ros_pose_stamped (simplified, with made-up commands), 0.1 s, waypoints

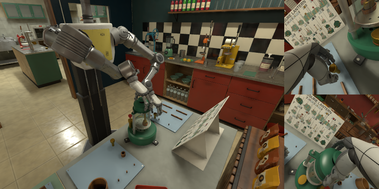R 518 12 254, -3 2 -100, 100 1 -3, 97, tips 10 -2 135, 31 108 132, 6 114 132, -22 105 129. L 483 197 59, 0 0 -100, -100 0 0, 39, tips 14 -23 134, 26 -78 135, 7 -78 136, -11 -43 72. Base. Camera 980 -506 700, -59 65 -48, 74 67 0
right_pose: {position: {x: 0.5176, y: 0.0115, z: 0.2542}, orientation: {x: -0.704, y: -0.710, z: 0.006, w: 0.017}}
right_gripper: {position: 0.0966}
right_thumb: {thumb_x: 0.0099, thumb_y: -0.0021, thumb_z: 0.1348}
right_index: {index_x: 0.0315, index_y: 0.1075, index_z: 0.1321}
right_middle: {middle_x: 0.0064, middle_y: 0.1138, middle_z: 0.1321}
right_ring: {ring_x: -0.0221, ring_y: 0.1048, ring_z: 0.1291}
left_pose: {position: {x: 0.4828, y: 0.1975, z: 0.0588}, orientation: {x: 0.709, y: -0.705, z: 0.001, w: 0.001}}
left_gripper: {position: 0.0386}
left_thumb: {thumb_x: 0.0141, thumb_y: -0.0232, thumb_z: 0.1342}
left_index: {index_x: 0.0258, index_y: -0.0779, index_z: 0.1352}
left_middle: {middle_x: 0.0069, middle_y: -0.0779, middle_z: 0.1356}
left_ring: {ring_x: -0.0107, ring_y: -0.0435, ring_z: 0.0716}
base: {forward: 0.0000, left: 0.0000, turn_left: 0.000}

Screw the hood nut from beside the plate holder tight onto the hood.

right_pose: {position: {x: 0.5175, y: 0.0117, z: 0.2545}, orientation: {x: -0.704, y: -0.710, z: 0.004, w: 0.017}}
right_gripper: {position: 0.0818}
right_thumb: {thumb_x: 0.0114, thumb_y: 0.0103, thumb_z: 0.1363}
right_index: {index_x: 0.0301, index_y: 0.1027, index_z: 0.1326}
right_middle: {middle_x: 0.0065, middle_y: 0.1083, middle_z: 0.1325}
right_ring: {ring_x: -0.0209, ring_y: 0.1017, ring_z: 0.1293}
left_pose: {position: {x: 0.4829, y: 0.1972, z: 0.0589}, orientation: {x: 0.706, y: -0.708, z: -0.002, w: -0.002}}
left_gripper: {position: 0.0375}
left_thumb: {thumb_x: 0.0144, thumb_y: -0.0251, thumb_z: 0.1341}
left_index: {index_x: 0.0258, index_y: -0.0772, index_z: 0.1350}
left_middle: {middle_x: 0.0069, middle_y: -0.0759, middle_z: 0.1356}
left_ring: {ring_x: -0.0108, ring_y: -0.0441, ring_z: 0.0703}
base: {forward: 0.0001, left: 0.0000, turn_left: 0.000}
